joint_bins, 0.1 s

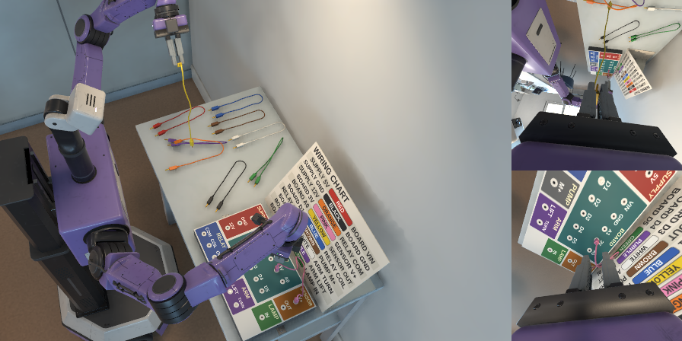R joints 148 48 38 85 -20 -110 94, 524 -354 166, 1 0 -100, 61 79 0, 22. L joints 151 59 75 86 19 -121 1, 380 211 413, 0 -70 -71, 100 0 0, 10. Torso joints 555. Base. Camera 206 -811 1454, 22 49 -84, 95 -32 6

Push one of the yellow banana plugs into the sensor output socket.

128 128 128 128 128 128 128 61 131 114 128 108 140 116 136 0 128 128 128 128
